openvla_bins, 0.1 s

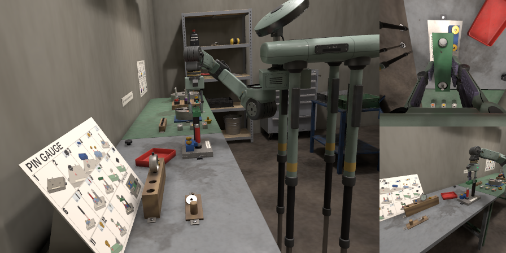R 28 -80 1324, 6 97 24, -100 7 -2, 36. Base. Camera 446, -7 -97 -25

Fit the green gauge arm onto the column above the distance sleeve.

128 128 128 128 128 128 52 128 128 128
